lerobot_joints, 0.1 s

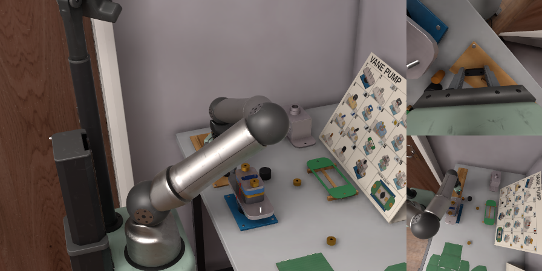R joints 25 52 87 132 -61 63 50, 312 238 878, 0 0 -100, -74 67 0, 45. Torso joints 461. Base. Camera -107 -1229 1993, 20 82 -54, 96 -27 -5
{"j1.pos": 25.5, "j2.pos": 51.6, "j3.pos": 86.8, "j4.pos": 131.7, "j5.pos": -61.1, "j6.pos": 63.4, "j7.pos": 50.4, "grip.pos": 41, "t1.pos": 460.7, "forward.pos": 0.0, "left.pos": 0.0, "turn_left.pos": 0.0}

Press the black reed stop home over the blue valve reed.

{"j1.pos": 25.6, "j2.pos": 51.5, "j3.pos": 87.1, "j4.pos": 131.6, "j5.pos": -60.7, "j6.pos": 63.6, "j7.pos": 50.2, "grip.pos": 32, "t1.pos": 460.7, "forward.pos": 0.1, "left.pos": 0.1, "turn_left.pos": 0.0}
